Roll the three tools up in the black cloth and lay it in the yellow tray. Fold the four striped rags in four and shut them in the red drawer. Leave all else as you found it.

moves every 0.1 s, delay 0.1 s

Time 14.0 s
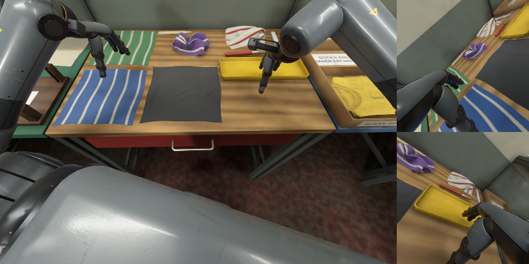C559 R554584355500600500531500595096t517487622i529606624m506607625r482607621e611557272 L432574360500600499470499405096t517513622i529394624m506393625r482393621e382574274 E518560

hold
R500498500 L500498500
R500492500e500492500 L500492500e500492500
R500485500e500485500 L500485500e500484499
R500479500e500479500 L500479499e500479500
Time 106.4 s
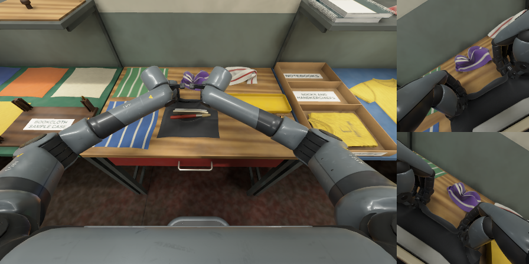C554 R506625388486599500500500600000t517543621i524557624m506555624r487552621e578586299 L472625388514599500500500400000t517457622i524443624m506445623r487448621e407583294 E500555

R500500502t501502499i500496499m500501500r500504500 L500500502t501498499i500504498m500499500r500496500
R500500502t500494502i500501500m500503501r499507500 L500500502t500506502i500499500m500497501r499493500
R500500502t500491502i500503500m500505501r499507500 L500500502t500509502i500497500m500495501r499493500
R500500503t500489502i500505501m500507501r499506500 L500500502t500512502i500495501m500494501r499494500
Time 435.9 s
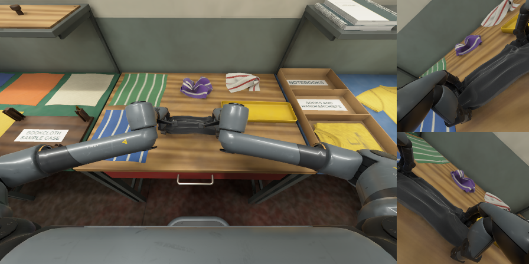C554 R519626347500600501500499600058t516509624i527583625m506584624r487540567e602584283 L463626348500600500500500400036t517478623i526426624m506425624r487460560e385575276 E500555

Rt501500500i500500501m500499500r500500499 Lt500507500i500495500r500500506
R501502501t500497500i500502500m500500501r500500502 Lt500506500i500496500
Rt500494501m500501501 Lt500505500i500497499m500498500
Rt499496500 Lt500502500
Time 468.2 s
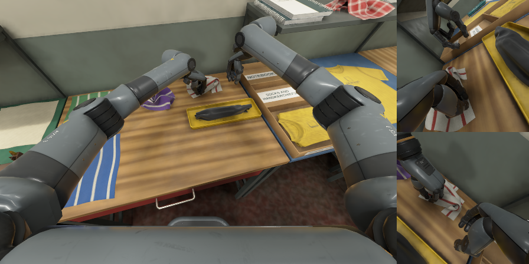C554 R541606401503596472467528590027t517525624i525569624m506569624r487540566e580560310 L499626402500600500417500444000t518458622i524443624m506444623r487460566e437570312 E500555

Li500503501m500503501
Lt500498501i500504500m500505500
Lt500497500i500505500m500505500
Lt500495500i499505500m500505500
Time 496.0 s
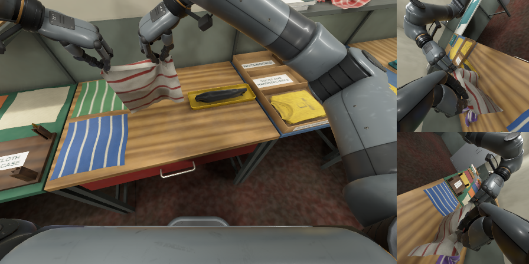C554 R471558363491594534403500475000t517541622i524558624m506557623r486543557e570544316 L430558352491594533403500474000t517455621i524442624m506449621r486457557e373536257 E500555

hold
hold
hold
hold
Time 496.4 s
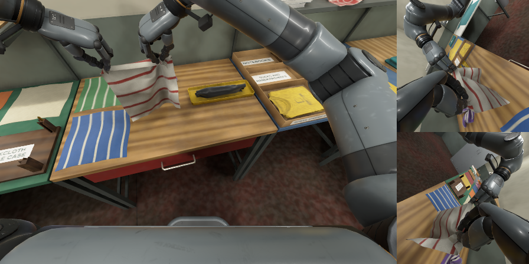C554 R471558363491594533403500475000t517541622i524558624m506557623r486543557e570544315 L430558352491594533403500474000t517455621i524442624m506449621r486457557e373536256 E500555

R500498496
hold
hold
hold
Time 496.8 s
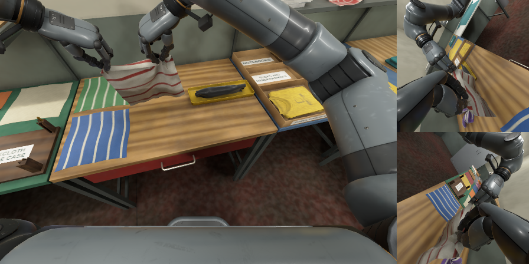C554 R471558363491594533403500475000t517541622i524558624m506557623r486543557e570544315 L430558352491594533403500474000t517455621i524442624m506449621r486457557e373536257 E500555

hold
hold
hold
hold
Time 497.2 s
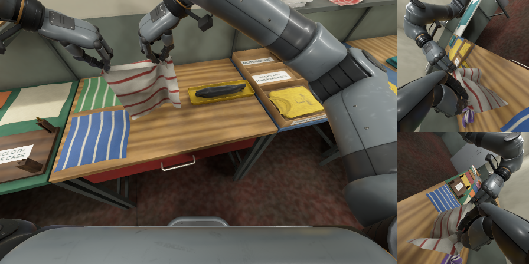C554 R471558363491594533403500475000t517541622i524558624m506557623r486543557e570544315 L430558352491594533403500474000t517455621i524442624m506449621r486457557e373536256 E500555

hold
hold
hold
hold
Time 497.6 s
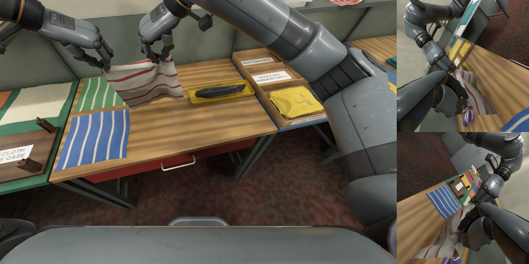C554 R471558363491594533403500475000t517541622i524558624m506557623r486543557e570544315 L430558352491594533403500474000t517455621i524442624m506449621r486457557e373536256 E500555

hold
hold
hold
hold
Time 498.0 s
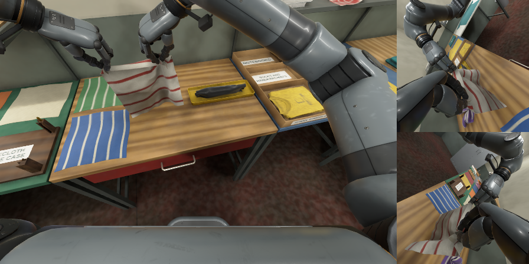C554 R471558363491594533403500475000t517541622i524558624m506557623r486543557e570544315 L430558352491594533403500474000t517455621i524442624m506449621r486457557e373536256 E500555

hold
hold
hold
hold
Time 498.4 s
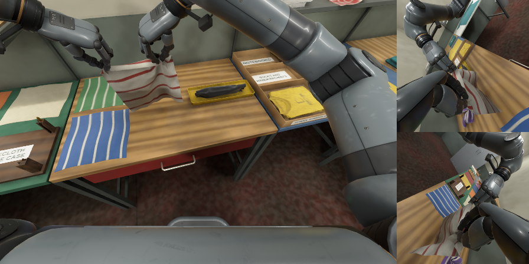C554 R471558363491594533403500475000t517541622i524558624m506557623r486543557e570544315 L430558352491594533403500474000t517455621i524442624m506449621r486457557e373536256 E500555

hold
hold
hold
hold
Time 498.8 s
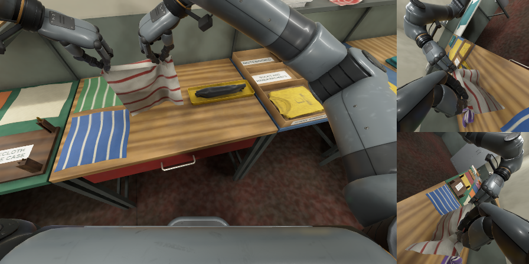C554 R471558363491594533403500475000t517541622i524558624m506557623r486543557e570544315 L430558352491594533403500474000t517455621i524442624m506449621r486457557e373536256 E500555

hold
hold
hold
hold
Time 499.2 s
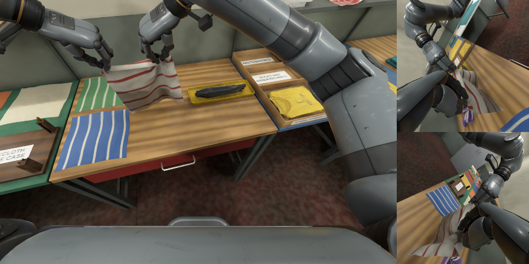C554 R471558363491594533403500475000t517541622i524558624m506557623r486543557e570544315 L430558352491594533403500474000t517455621i524442624m506449621r486457557e373536256 E500555

hold
hold
hold
hold
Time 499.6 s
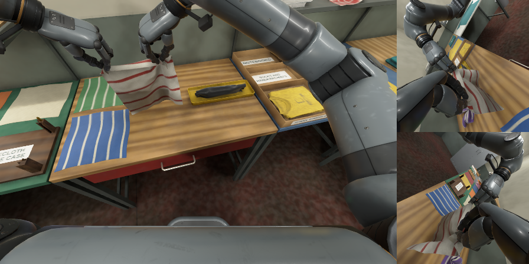C554 R471558363491594533403500475000t517541622i524558624m506557623r486543557e570544315 L430558352491594533403500474000t517455621i524442624m506449621r486457557e373536256 E500555

hold
hold
hold
hold
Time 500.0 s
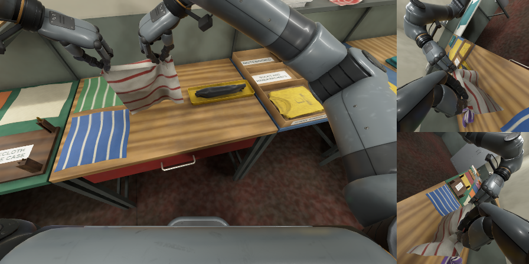C554 R471558363491594533403500475000t517541622i524558624m506557623r486543557e570544315 L430558352491594533403500474000t517455621i524442624m506449621r486457557e373536256 E500555

hold
hold
hold
hold
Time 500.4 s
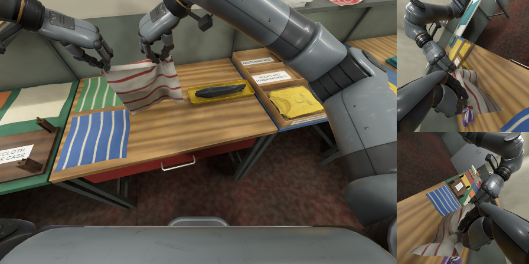C554 R471558363491594533403500475000t517541622i524558624m506557623r486543557e570544315 L430558352491594533403500474000t517455621i524442624m506449621r486457557e373536256 E500555

hold
hold
hold
hold
